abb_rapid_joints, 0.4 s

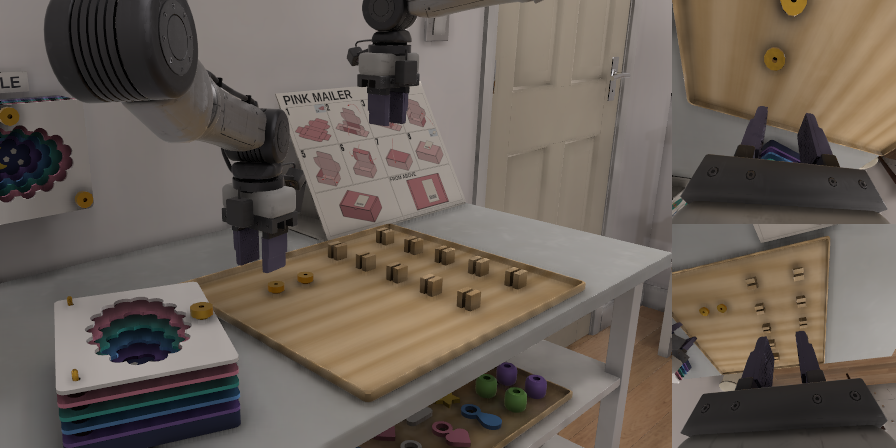R joints -56 13 2 134 9 -78 19, 67 -281 246, 0 0 -100, -21 -98 0, 30. L joints -11 14 -66 90 -5 -72 -23, 88 21 80, 0 0 -100, -100 3 0, 40. Torso joints 689. Base. Camera -508 675 400, 55 -78 -29, -81 -58 0
T_ROB_R: MoveAbsJ [-55.6,12.7,2.0,134.3,9.2,-78.0,19.4], vmax, fine, tool0;
T_ROB_R: g_MoveTo 29.8;
T_ROB_L: MoveAbsJ [-11.3,14.5,-66.2,89.9,-4.7,-72.5,-23.3], vmax, fine, tool0;
T_ROB_L: g_MoveTo 39.6;
Set_torso [688.9];
Set_base [0.0,0.0,0.0];

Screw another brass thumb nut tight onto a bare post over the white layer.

T_ROB_R: MoveAbsJ [-55.6,12.7,2.0,134.3,9.3,-78.1,19.4], vmax, fine, tool0;
T_ROB_L: MoveAbsJ [-18.1,0.6,-49.9,79.1,-14.8,-67.5,11.4], vmax, fine, tool0;
Set_base [0.0,-0.1,0.0];
